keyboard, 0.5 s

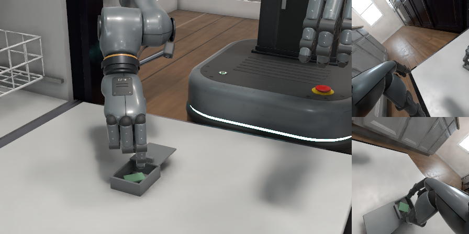R -64 410 733, 3 100 -1, 9 -2 -100, 23, tips 17 19 124, 26 74 125, 6 44 75, -13 40 67. L 206 182 643, 0 100 0, 45 0 89, 96, tips 17 13 122, 29 -106 123, 6 -107 125, -18 -107 121. Camera 473, 1 42 91, 100 -2 0

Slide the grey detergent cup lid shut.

R> d18 f10 w17 x4 thumb -1 -3 1 index 0 1 0 middle 0 0 1 ring 0 0 1
